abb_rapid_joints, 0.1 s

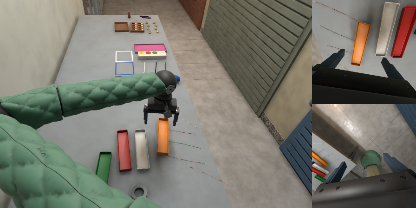R joints 101 28 -83 112 -76 97 -95, 641 31 371, 0 0 -100, 0 -100 0, 110. L joints 85 89 -94 123 84 -82 58, 557 541 118, 1 1 -100, -41 91 0, 110. Torso joints 699. Camera 34 334 751, 66 29 -69, 45 -89 5
T_ROB_R: MoveAbsJ [101.4,27.9,-83.2,111.8,-76.3,97.3,-94.7], vmax, fine, tool0;
T_ROB_R: g_MoveTo 110.0;
T_ROB_L: MoveAbsJ [84.7,88.9,-93.8,122.7,84.1,-82.0,58.5], vmax, fine, tool0;
T_ROB_L: g_MoveTo 110.0;
Set_torso [699.3];

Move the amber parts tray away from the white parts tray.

T_ROB_L: MoveAbsJ [84.4,88.5,-93.9,123.0,83.8,-81.8,59.2], vmax, fine, tool0;
